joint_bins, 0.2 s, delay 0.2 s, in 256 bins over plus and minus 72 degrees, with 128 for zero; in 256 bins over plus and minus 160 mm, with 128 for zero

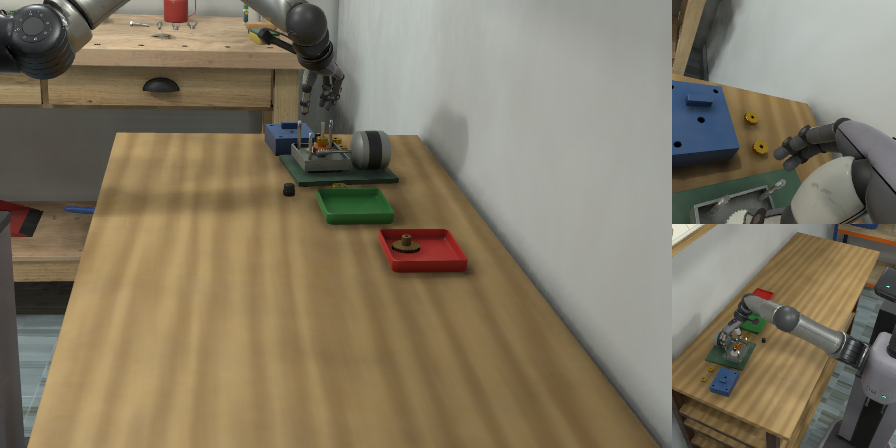R joints 140 39 -94 90 90 -76 -92, 194 -624 116, 16 17 -97, 79 -61 3, 46, tips 12 13 105, 20 71 106, 5 71 105, -8 33 56. Torso joints 714. Base. Camera -1633 -618 549, 94 -3 -34, -1 -100 4

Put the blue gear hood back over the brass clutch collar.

125 126 131 128 128 127 120 62 128 127 128 128 125 128 128 125 128 128 128 128 129 128 128 128
